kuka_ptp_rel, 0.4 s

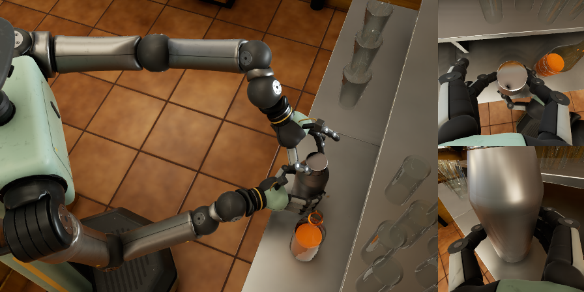R joints 5 -6 5 110 -8 -39 86, 700 -216 975, 97 6 -25, 6 -100 0, 75, tips 0 -48 145, 23 44 147, 0 44 147, -23 45 147. L joints 81 -10 -48 50 -71 -34 165, 701 -207 1099, 41 -50 -76, -78 -62 -1, 46, tips 0 34 144, 23 -78 145, 0 -30 146, -23 -78 145. Torso joints 740. Camera 339 -655 2117, 13 48 -87, 95 -32 -3

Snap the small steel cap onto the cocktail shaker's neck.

R: PTP_REL {A1 -0.11, A2 -0.02, A3 -0.01, A4 0.18, A5 0.00, A6 -0.01, A7 -0.01}
R: GRIP(59.9)
L: PTP_REL {A1 0.42, A2 -0.08, A3 0.29, A4 0.00, A5 -0.51, A6 -0.07, A7 0.36}
L: GRIP(31.4)
